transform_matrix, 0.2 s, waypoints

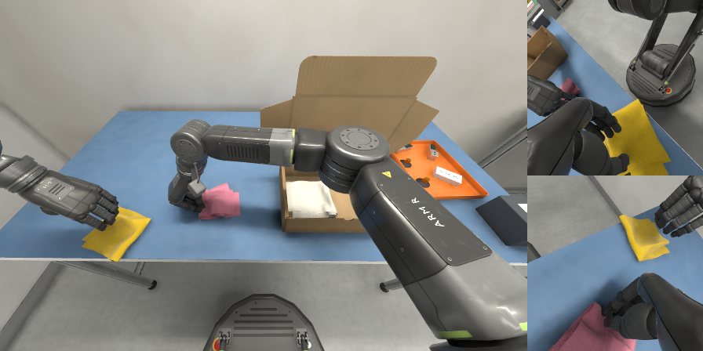R 413 189 817, 9 -25 -97, -30 92 -26, 0, tips 17 42 126, 25 52 126, 4 48 126, -13 47 122, -28 49 110. L 335 409 872, 3 19 -98, 18 96 20, 32, tips 15 -24 124, 21 -70 126, 4 -70 125, -13 -71 122, -28 -73 109. Base. Head 0 41. Camera 153 3 1266, 64 0 -77, 0 -100 0
right matrix: -0.950 -0.299 0.086 0.413 -0.311 0.918 -0.246 0.189 -0.005 -0.261 -0.965 0.817; gripper: 0.000; thumb: 0.017 0.042 0.126; index: 0.025 0.052 0.126; middle: 0.004 0.048 0.126; ring: -0.013 0.047 0.122; little: -0.028 0.049 0.110
left matrix: -0.983 0.179 0.034 0.335 0.183 0.964 0.195 0.409 0.002 0.198 -0.980 0.872; gripper: 0.032; thumb: 0.015 -0.024 0.124; index: 0.021 -0.070 0.126; middle: 0.004 -0.070 0.125; ring: -0.013 -0.071 0.122; little: -0.028 -0.073 0.109
base: 0.000 0.000 0.000
head: -0.001 0.720

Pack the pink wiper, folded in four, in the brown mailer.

right matrix: -0.950 -0.299 0.087 0.413 -0.312 0.918 -0.244 0.189 -0.007 -0.259 -0.966 0.825; thumb: 0.017 0.067 0.115; index: 0.020 0.037 0.120; middle: 0.005 0.041 0.122; ring: -0.013 0.046 0.122
left thumb: 0.015 -0.023 0.124; index: 0.021 -0.071 0.126; little: -0.027 -0.073 0.109
